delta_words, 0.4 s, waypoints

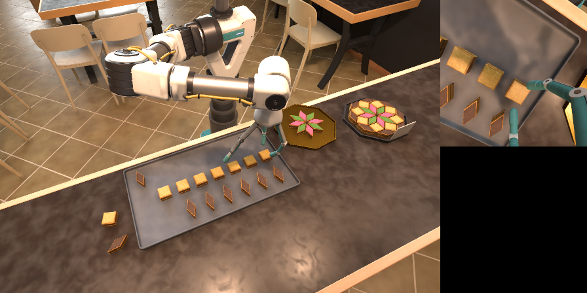R 122 669 543, 0 100 0, 92 0 40, 120, tips 0 -138 177, 27 15 200, -27 16 200. Base. Camera 721, -3 77 64, 100 4 0

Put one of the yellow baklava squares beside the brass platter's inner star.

R left 3 down 28 near 3 tipaway 0 close 1t500501500i500500500m500500500 B500500500
